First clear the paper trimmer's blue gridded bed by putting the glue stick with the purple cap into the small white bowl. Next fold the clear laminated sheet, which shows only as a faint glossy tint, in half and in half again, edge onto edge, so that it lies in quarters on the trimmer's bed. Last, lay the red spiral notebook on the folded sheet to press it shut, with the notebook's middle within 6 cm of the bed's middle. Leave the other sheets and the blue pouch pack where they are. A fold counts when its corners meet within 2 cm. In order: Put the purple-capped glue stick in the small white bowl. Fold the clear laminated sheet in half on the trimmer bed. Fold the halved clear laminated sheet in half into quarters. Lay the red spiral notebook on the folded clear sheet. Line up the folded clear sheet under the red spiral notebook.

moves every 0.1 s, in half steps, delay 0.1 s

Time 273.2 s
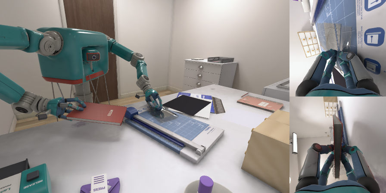C521 R440568386597519512478569569015t500482621i510500620m500510620r480500623e363495353 L520588439542554427420560498001t500505623i508500624m500491626r495500623e485532543

R603488495499468498500t499534472i463498464m495462462r544499438
R603490502500468497500t499534472i463498464m495462462r544499438
R603492505500468497500t499534472i463498464m495462462r544499438
R603492507499468498500t499534472i463498464m495462462r544499438
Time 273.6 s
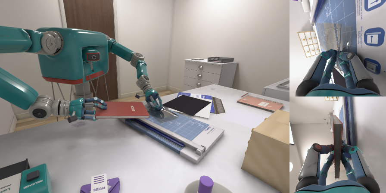C521 R463566386591519536462570561015t500482621i510500620m500510620r480500623e369502351 L520588439542554427420560498001t500505623i508500624m500491626r495500623e485532543

R603492510500470500500t499534472i463498465m495462462r544499438
R601494514500474500500t499534472i463498465m495462462r544499438
R602494521500476500500t499534472i463498465m495462462r544499438
R601496527498476501500t499534472i463498465m495462462r544499438
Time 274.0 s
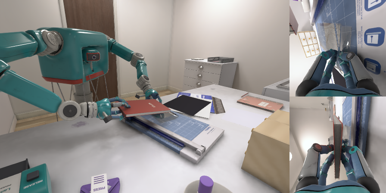C521 R486566389582520554450570551015t500482621i510500620m500510620r480500623e386511351 L520588439542554427420560498001t500505623i508500624m500491626r495500623e485532543

R600498531498478501500t499534472i463498465m495462462r544499438
R599498534498482501500t499534472i463498465m495462462r544499438e616502523
R598498535498484501500t499534473i463498466m495462463r544499439e625488533
R593500536498486501500t499534472i464498466m495462463r544499438e617490543
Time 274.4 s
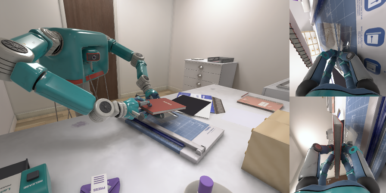C521 R508568396572523565441569542015t500482621i510500620m500510620r480500623e412512356 L520588439542554427420560498001t500505623i508500624m500491626r495500623e485532543

R582510535497488503500t499534472i464498466m495462463r544499438e604498549
R564520532495492504500t499534472i464498466m494462463r544499438e585502548
R543522526495496504500t499534472i464498466m494462463r544499438
R523520518495498504500t498534472i464497466m494462463r544499438
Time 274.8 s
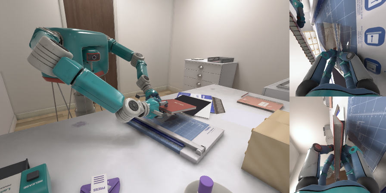C521 R523572404567527569436568535015t500482621i510500620m500510620r480500623e431512366 L521588439542554427420560498001t500505623i508500624m500491626r495500623e485532543

R506510508t498534472i464497467m494462463r544499438
Rt498534472i464497467m494462463r544499438
Rt498534472i464497467m494462463r544499438
Rt498534472i464497467m494463463r544499438
Rt498534472i464497467m494463463r544499438
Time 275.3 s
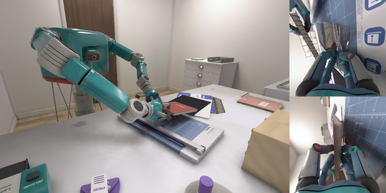C521 R524574405566529569435568534015t500482621i510500620m500510620r480500622e432513367 L521588439542554427420560498001t500505623i508500624m500491626r495500623e485532543

Rt498534472i464497467m494463463r544499438
R497494500t498534472i464497468m494463464r544499438
Rt498534472i464497468m494463464r544499438
Rt498534472i464497468m494463464r544499438
Rt498534472i464497468m494463464
Rt498534472i465497468m494463464
Rt498534472i465497468m494463464
Rt498534472i465497468m494463464
Rt498534472i465497468m494463464
Rt498534472i465497469m494463464
Rt498534472i465497469m494463464
Rt498534472i465497469m494463464
Rt498534472i465497469m494463464
Rt498534472i465497469m494463464
Rt498534472i465497469m494463464
Rt498534472i465497469m494463464
Rt498534472i465497469m494463464
Rt498534472i465497469m494463464
Rt498534472i465496470m494463464
Rt498534472i465496470m494463464
Rt498534472i465496470m494463464
Rt498534472i465496470m494463464
Rt498534472i465496470m494463464
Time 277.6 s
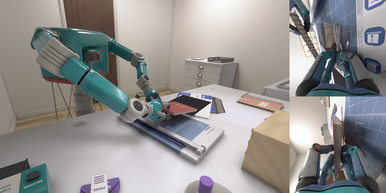C521 R524574405566529569435568534015t500482621i510500621m500510620r480500622e432513367 L521588439542554427420560498000t500505623i508500624m500491626r495500623e485532543

R498496501t498534472i465496470m494463464
R498504501t498534472i465496470m495463464
R496514501498500501500t498534472i465496470m495463464
R496518501497500503500t498534472i466496470m495463464
R496518501497500503500t498534472i466496470m495463464
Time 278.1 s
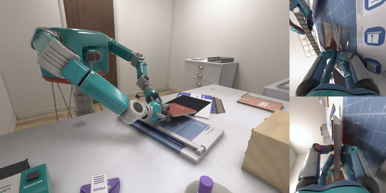C521 R523577405566531569434567533015t500482621i510500621m500510620r480500622e433514368 L521588439542554427420560498000t500505623i508500624m500491626r495500623e485532543

R496520501497500503500t498534472i466496470m495463464e511502509
R496518501t498534472i466496470m495463464
R497506503500500500500t498534472i466496470m495463464
Rt498534472i466496471m495463464r544499441
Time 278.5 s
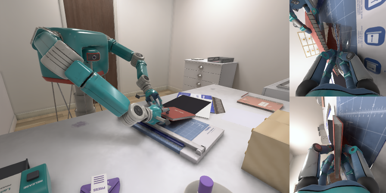C521 R523581405565534568432567532015t500482621i510500621m500510620r480500622e434514369 L521588439542554427420560498000t500505623i508500624m500491626r495500623e485532543

R497498500500500500500t500534471i460500450m500460451r546500450
hold
hold
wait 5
R498496501495500504500t500531475i462500457m500462458r544500456
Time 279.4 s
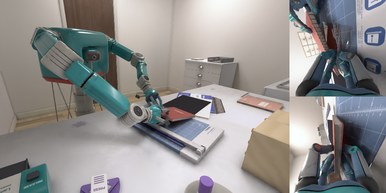C521 R523582405565534568432566532015t500482621i510500621m500510620r479500622e434515369 L521588439542554427420560498000t500505623i508500624m500491626r495500623e485532543

R498496501494500505500t500510494i481500485m500481486r525500484
R501496502493500504500t500477503i516500502m500517503r488500501
R500496500492500506500t500462502i546500503m500546503r464500501
R498496501492500506500t500458501i553500501m500553501r459500500
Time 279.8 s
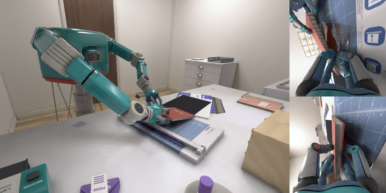C521 R523582405564540566429564529043t500465624i522500623m500522623r471500623e435511369 L521588439542554427420560498000t500505623i508500624m500492626r495500623e485532543

R501492502493500504500t500475499i550500496m500541499r468500499
R501496502492500506500t500493499i534500491m500517498r487500498
R498500501494500508500i524500491m500508498r498500499
R497504500494500508500i519500493m500505499
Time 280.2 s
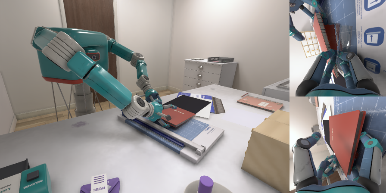C521 R523580406562545564427563526101t500442623i561500621m500557623r442500623e437507370 L520588439542554427420560498000t500505623i508500624m500491626r495500623e485532543

R497506497494500508500i516500495
R497506497494500508500i514500497m500501500
R499504498494500508500i512500497m500498500
R499504498494502508500i511500498
